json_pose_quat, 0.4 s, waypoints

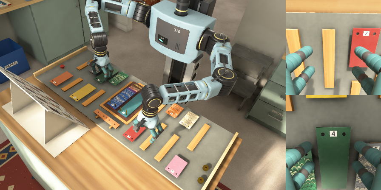R 410 -225 47, 0 0 -100, 0 -100 0, 63, tips 19 -40 131, 19 40 131, -19 39 131, -19 -40 131. L 578 217 83, 0 0 -100, 1 -100 0, 63, tips 19 40 131, 19 -39 131, -19 -39 131, -19 39 131. Base. Camera 1044 506 862, -57 -40 -71, -63 78 6
{"right": {"position": [0.410, -0.225, 0.047], "rotation": [0.000, 1.000, -0.001, -0.001], "gripper": 0.063, "thumb": [0.019, -0.040, 0.131], "index": [0.019, 0.040, 0.131], "middle": [-0.019, 0.039, 0.131], "ring": [-0.019, -0.040, 0.131]}, "left": {"position": [0.578, 0.217, 0.083], "rotation": [0.001, 1.000, 0.003, -0.002], "gripper": 0.063, "thumb": [0.019, 0.040, 0.131], "index": [0.019, -0.039, 0.131], "middle": [-0.019, -0.039, 0.131], "ring": [-0.019, 0.039, 0.131]}, "base": [0.000, 0.000, 0.000]}

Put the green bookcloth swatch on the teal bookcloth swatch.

{"right": {"position": [0.409, -0.226, 0.025], "rotation": [-0.002, 1.000, 0.002, 0.000], "gripper": 0.053, "thumb": [0.019, -0.035, 0.131], "index": [0.019, 0.035, 0.131], "middle": [-0.019, 0.034, 0.131], "ring": [-0.019, -0.035, 0.131]}, "left": {"position": [0.577, 0.217, 0.082], "index": [0.019, -0.040, 0.131], "middle": [-0.019, -0.040, 0.131], "ring": [-0.019, 0.040, 0.131]}}
